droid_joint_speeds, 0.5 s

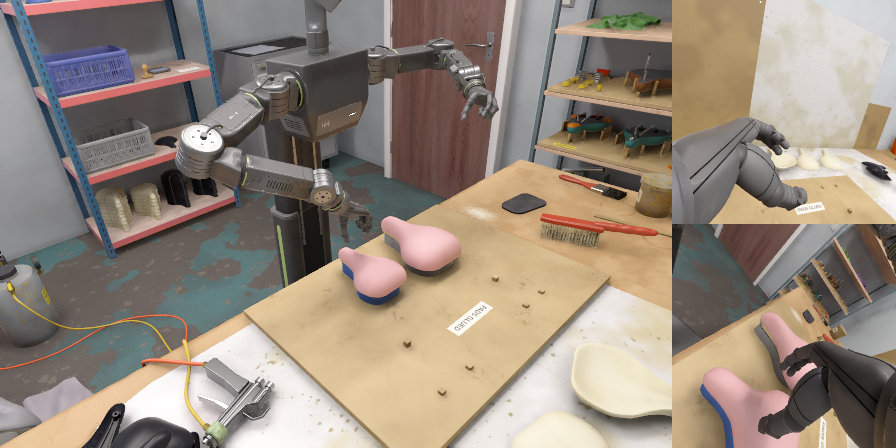R joints 74 75 -108 128 -97 32 138, 350 -191 170, 15 -1 -99, 7 100 0, 60, tips 12 3 105, 20 75 105, 6 76 105, -8 34 55, -18 33 50. L joints 82 83 -87 128 79 -12 65, 478 169 426, 14 -85 -51, -97 0 -26, 51, tips 12 -7 105, 20 -70 106, 5 -71 105, -8 -34 55, -18 -33 50. Torso joints 891. Base. Camera 1064 -960 831, -62 60 -51, 72 69 -6

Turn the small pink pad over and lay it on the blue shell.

done
